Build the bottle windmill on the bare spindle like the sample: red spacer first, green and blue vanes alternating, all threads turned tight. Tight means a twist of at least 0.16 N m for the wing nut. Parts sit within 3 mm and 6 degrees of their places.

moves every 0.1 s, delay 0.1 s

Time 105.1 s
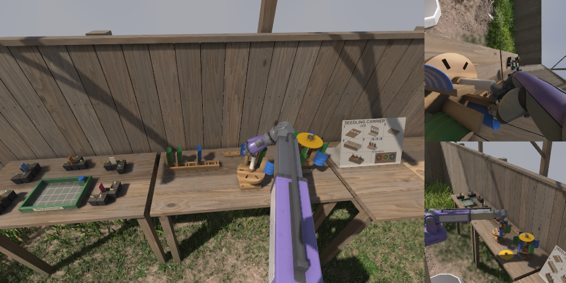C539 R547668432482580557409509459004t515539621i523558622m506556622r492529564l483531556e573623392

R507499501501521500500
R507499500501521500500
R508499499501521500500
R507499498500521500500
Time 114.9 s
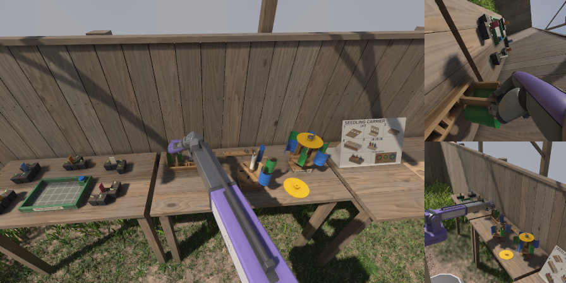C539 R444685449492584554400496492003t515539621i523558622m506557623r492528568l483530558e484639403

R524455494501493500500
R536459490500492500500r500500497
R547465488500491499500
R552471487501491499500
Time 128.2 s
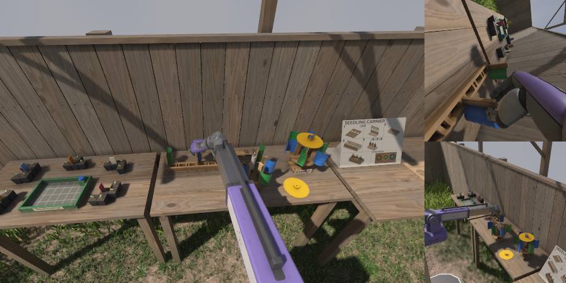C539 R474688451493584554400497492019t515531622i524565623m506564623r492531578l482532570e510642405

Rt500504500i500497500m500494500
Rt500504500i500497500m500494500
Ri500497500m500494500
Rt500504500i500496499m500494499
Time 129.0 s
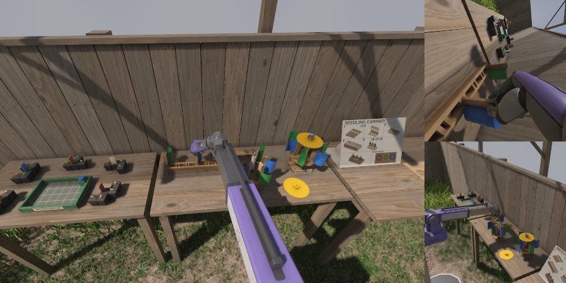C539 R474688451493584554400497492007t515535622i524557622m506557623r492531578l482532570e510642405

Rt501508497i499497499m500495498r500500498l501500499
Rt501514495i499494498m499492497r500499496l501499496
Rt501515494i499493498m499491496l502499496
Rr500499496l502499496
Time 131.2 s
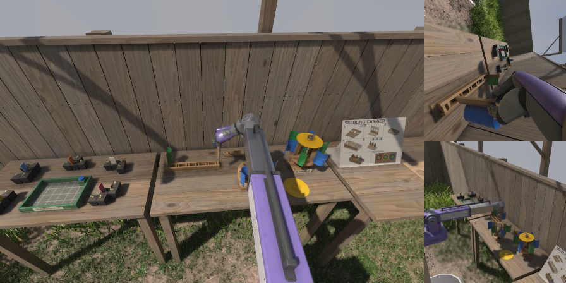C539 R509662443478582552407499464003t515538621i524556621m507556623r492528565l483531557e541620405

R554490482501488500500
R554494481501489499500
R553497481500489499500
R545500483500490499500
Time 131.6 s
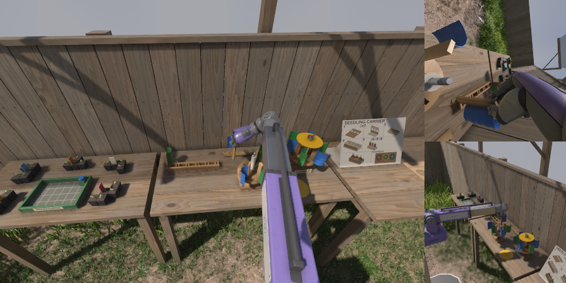C539 R533658435470582549415500448003t515538621i524556621m507556623r492528565l483531557e565616403

R536503486500492499500
R525504489500495499500
R516505492500497499500
R508505496
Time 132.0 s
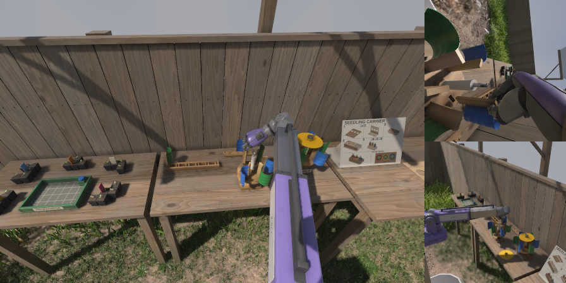C539 R543660431466582547419501441003t515538621i524556621m507556623r492528565l483531557e574617402

R503505498
R500503499
R500501499
hold
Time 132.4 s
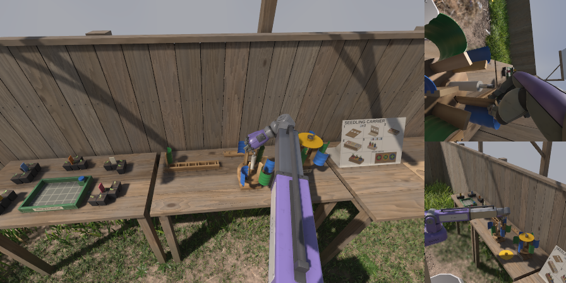C539 R544661430466582547420501441003t515538621i524556621m507556623r492528565l483531557e575619402

hold
hold
hold
Rt502514495r500501498l501500500
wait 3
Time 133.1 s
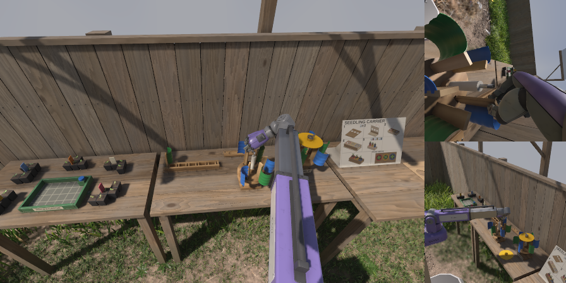C539 R544661430467582547420501441003t516538622i524556622m507556623r492529564l483531556e575619402

hold
R499499499
hold
hold
hold
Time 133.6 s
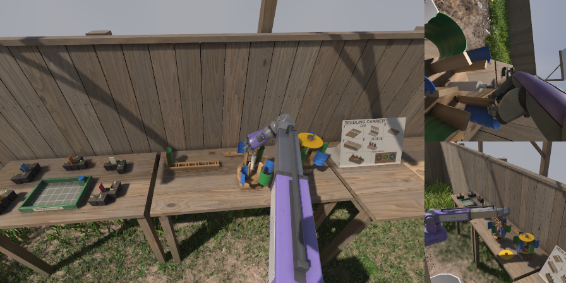C539 R544661430467582547420501441003t516538622i524556622m507556623r492529564l483531556e575619402

hold
R501501499
R501502499
R501503499501501500500
R500503499
R500504499
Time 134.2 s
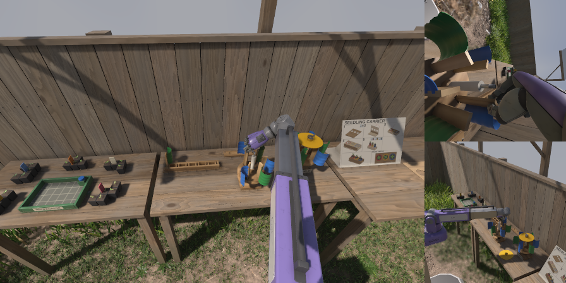C539 R544662430467582547419501441003t516538622i524556622m507556623r492529564l483531556e575619401

R500504499
R500504499
R500504499
R500504499
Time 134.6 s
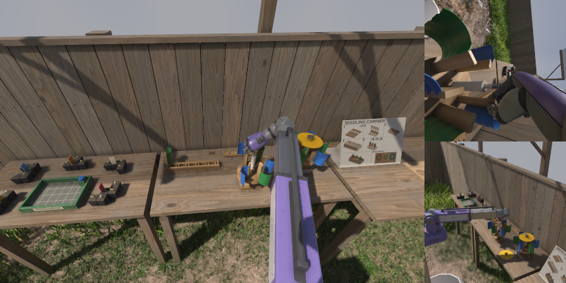C539 R544664430467582547419501441003t516538622i524556622m507556623r492529564l483531556e575621401

R500504499
R501504499
R501504499
R500505499
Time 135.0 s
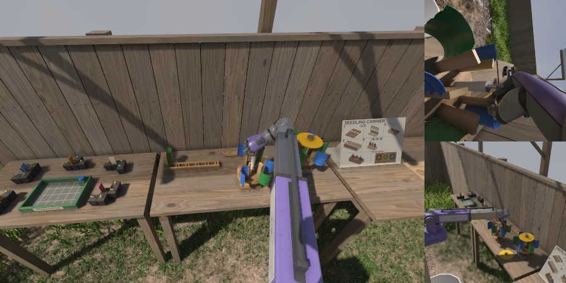C539 R544667430467582547419501441003t516538622i524556622m507556623r492529564l483531556e575623401

R500504499
R500502499
R500499499
hold
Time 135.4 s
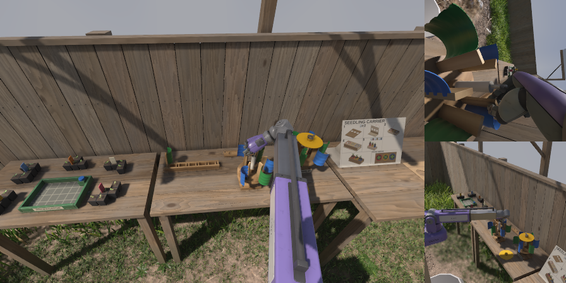C539 R544668430467581548419501441003t516538622i524556622m507556623r492529564l483531556e575624401

hold
hold
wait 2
R503499501500507500500
R505499502500515500500
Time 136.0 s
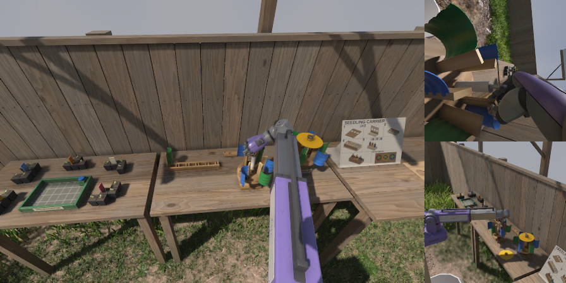C539 R544668431467582548419501442003t516538622i524556622m507556623r492529564l483531556e575624400

R507499502500520500500
R507498502500521500500
R508498502500521500500
R507499501500521500500
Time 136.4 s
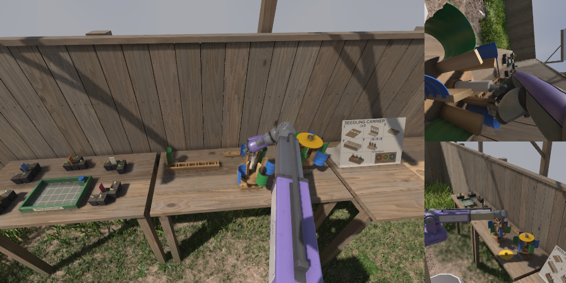C539 R547668432479582554407501462004t516538622i524556622m507556623r492529564l483531556e575624394

R507499500501521500500
R507499499501521500500
R508499499501521500500
R508499499500521500500
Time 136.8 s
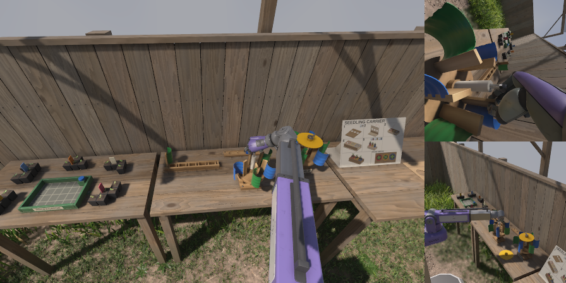C539 R550668433495582557400501490004t516538622i524556622m507556623r492529564l483531556e573624385

R507499498500521500500
R507499498500521499500t500513495
R507499497501520499500
R506499497501519500500
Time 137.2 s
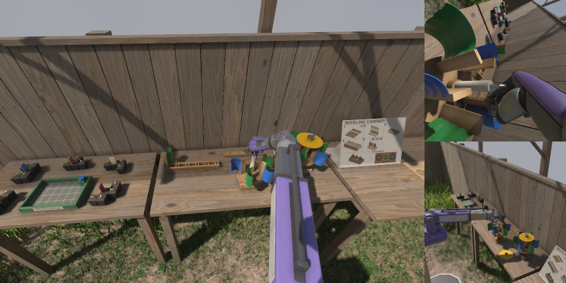C539 R554668432512582556402501520004t516538622i524556622m507556623r492529564l483531556e569624378

R505499497501515500500
R503499497500512500500
R502498498
hold
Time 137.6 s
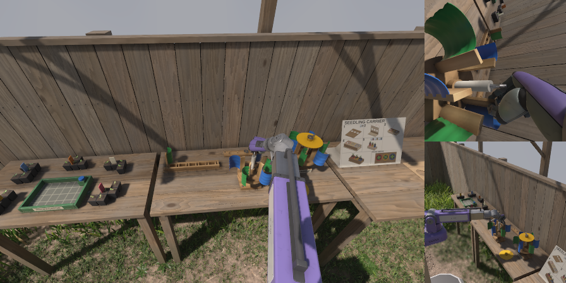C539 R556668432524582552409501541004t516538622i524556622m507556623r492529564l483531556e565624372

hold
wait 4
Rt500507498i499497499m499495498r500500499
Rt501500500i500501500m500500501r500500499
Rt500499500m500501500r499500500
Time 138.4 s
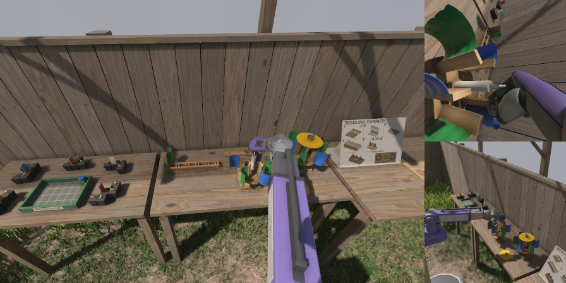C539 R556667431525582552409501542004t516537622i524556622m507556623r493529564l483531556e564624372

Rr499500500
Rt500499499i500501500m500501499r500500499
Rm500501499r500500499
Rt500495500i500505501m500505500r500500501l500500501
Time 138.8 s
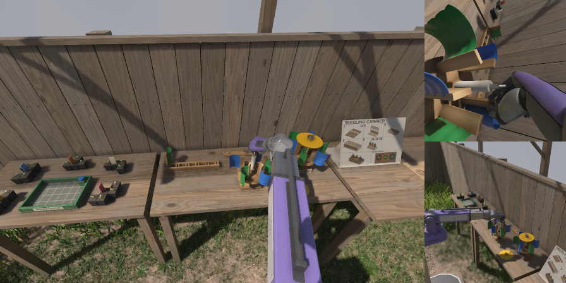C539 R556667431525582552409501542008t516535622i524558622m507557623r492529565l483531556e564624372

Rt499493500i500507501m500509500r499501505l499500505
Rt499494500r499501506
Rl500501509
Rr500500506l500501505
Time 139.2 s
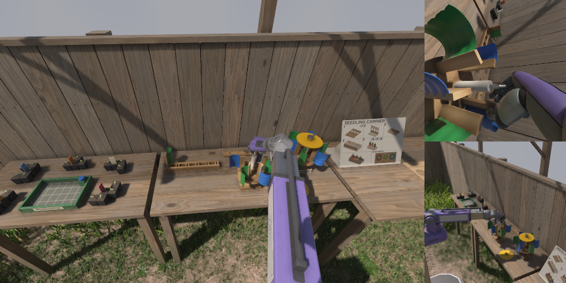C539 R556667431525582552409501542021t515529622i524565623m507566623r492530570l482531561e564624372

Rr500500505l501500506
Rr500501504l500500505
Rt500500501r500501503
Rr500501502
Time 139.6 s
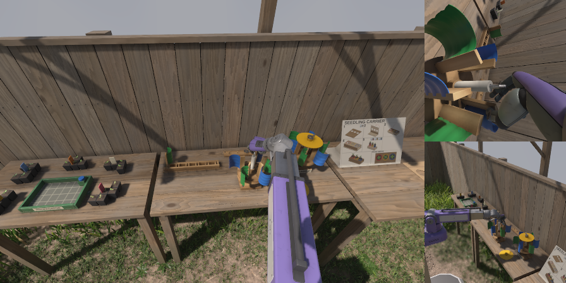C539 R556667431525582552409501542022t515529621i524565623m507567623r492530576l482531567e564624372

Ri500501500r500501502l500501502
Rl500501502
R500498499
R500489499
R499479500
R494475501499499500500
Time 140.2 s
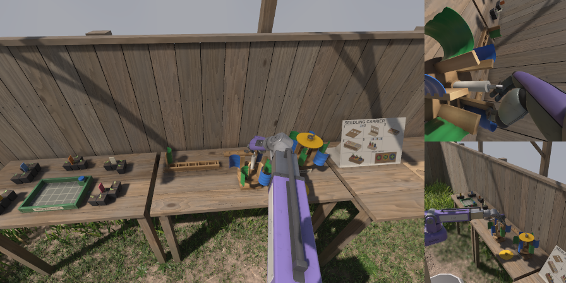C539 R556665431525582552409501542023t515529622i524566623m507567623r492531578l482532570e564623372

R485477503498497501500
R470483506498494501500
R456488509497493502500
R448494510496492502500
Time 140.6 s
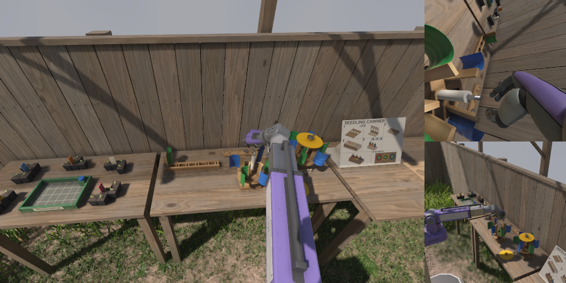C539 R545657434521584550407501536023t515529622i524566623m507567623r492531578l482532570e557614377

R445498510496492502500
R445502510497492502500
R445504509497492503500
R444505509496492503500
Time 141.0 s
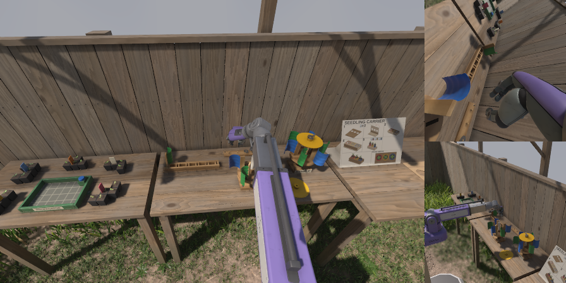C539 R526657438515586548404501527023t515529622i524566623m507567623r492531578l482532570e546613383

R444506508496492502500
R445506508497492502500
R445507508497492502500
R446508507497493502500
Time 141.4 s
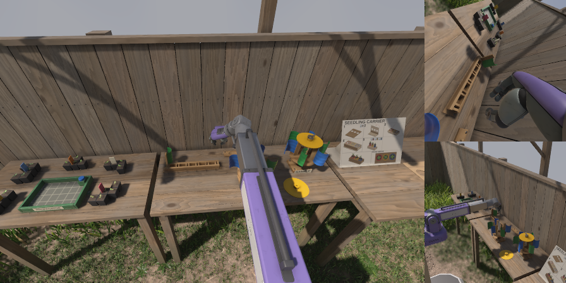C539 R503660441507589545401500517023t515529622i524566623m507567623r492531578l482532570e530615391

R445509507496493502500
R446509506497493502500
R445509506497494502500
R446509505497494502500
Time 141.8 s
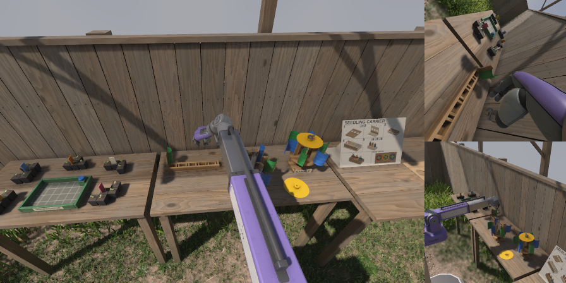C539 R480664444502591541400499507023t515529622i524566623m507567623r492531578l482532570e514617400

R446510505497494501500
R446511505497495501500
R446512504498495501500
R446513503498495502500
